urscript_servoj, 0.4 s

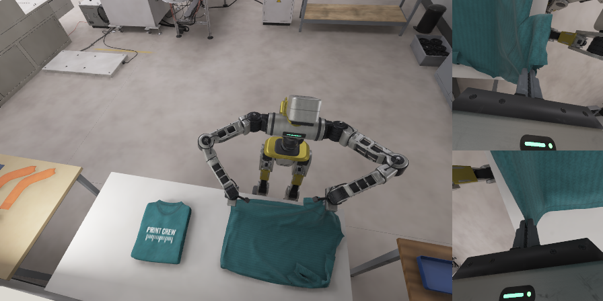R joints 93 54 -117 100 -83 75 -48, 388 -281 112, -23 0 -97, 97 1 -23, 3. L joints 103 51 -109 110 -74 86 -33, 368 209 217, -23 -1 -97, -97 -1 23, 3. Torso joints 482. Base. Camera 940 -134 1391, -57 -17 -81, -21 98 -6
servoj([1.6183, 0.9473, -2.0383, 1.7392, -1.4479, 1.3116, -0.8408]) # right
rq_move(247) # right
servoj([1.7929, 0.8833, -1.8975, 1.9282, -1.2888, 1.5004, -0.5723]) # left
rq_move(249) # left
set_torso([0.482])
set_base([0.000, 0.000, 0.0000])

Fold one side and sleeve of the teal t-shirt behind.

servoj([1.6133, 0.9031, -2.0340, 1.6618, -1.4004, 1.3423, -0.8835]) # right
rq_move(252) # right
servoj([1.7845, 0.8360, -1.8886, 1.8204, -1.2555, 1.5333, -0.6320]) # left
rq_move(255) # left
